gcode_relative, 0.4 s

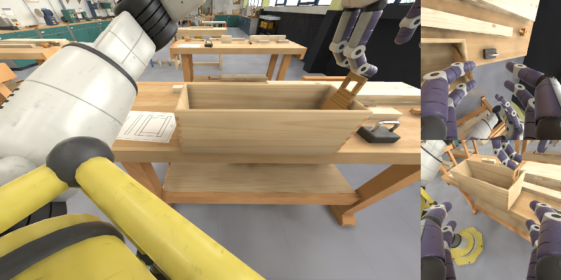R 541 -278 255, 21 81 -55, 93 -34 -15, 202, tips 29 -117 235, 29 116 235, -29 116 235, -29 -116 235. L 757 -113 301, 32 -51 -80, 43 -68 60, 79, tips 29 51 235, 29 -53 235, -29 -54 235, -29 52 235. Camera 157 44 383, 61 39 -69, 54 -84 0

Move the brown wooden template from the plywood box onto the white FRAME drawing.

T2 G91 G1 X-17.7 Y27.5 Z-21.6 A1.7 B1.0 C0.1 S40.0
T2 M100 (thumb) 0.0 -14.2 0.1
T2 M100 (index) 0.0 13.5 -0.2
T2 M100 (middle) 0.0 13.3 0.1
T2 M100 (ring) 0.0 -14.2 -0.3
